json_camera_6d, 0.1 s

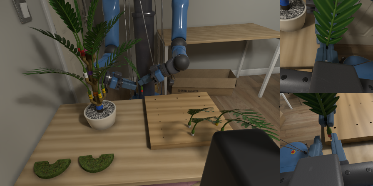R -34 -39 889, 93 26 26, 9 54 -84, 22. L 6 -58 872, -84 38 38, 11 -56 82, 4. Base. Camera 1264, -6 -84 -55
{"right": {"position": [-0.034, -0.039, 0.889], "rotation": [0.354, -0.803, -0.480, 0.086, 0.539, -0.838], "gripper": 0.022}, "left": {"position": [0.006, -0.058, 0.872], "rotation": [-0.526, -0.733, -0.431, 0.112, -0.563, 0.819], "gripper": 0.004}, "base": [0.000, 0.000, 0.000]}

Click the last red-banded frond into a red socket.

{"right": {"position": [-0.034, -0.038, 0.889], "rotation": [0.354, -0.803, -0.480, 0.085, 0.539, -0.838], "gripper": 0.022}, "left": {"position": [0.003, -0.060, 0.878], "rotation": [-0.525, -0.741, -0.419, 0.150, -0.565, 0.811], "gripper": 0.000}, "base": [0.000, 0.000, 0.000]}
